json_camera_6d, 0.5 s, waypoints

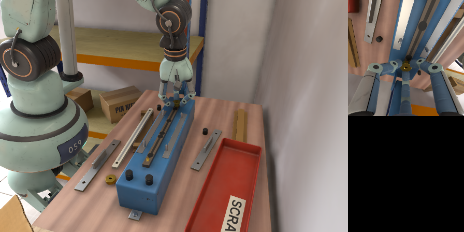R 8 -45 719, 3 76 65, -89 -28 36, 19, tips 0 -18 146, 15 9 145, -16 8 147. Base. Camera 453, 1 -84 -54
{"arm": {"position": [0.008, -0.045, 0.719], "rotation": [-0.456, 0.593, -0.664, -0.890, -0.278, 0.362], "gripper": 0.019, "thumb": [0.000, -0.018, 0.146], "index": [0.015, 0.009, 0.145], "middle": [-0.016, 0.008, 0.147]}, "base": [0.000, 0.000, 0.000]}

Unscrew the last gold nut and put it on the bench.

{"arm": {"position": [0.008, -0.048, 0.717], "rotation": [-0.730, 0.495, -0.472, -0.682, -0.481, 0.550], "gripper": 0.027, "thumb": [0.000, -0.023, 0.146], "index": [0.019, 0.012, 0.145], "middle": [-0.020, 0.010, 0.147]}, "base": [-0.001, 0.000, 0.000]}
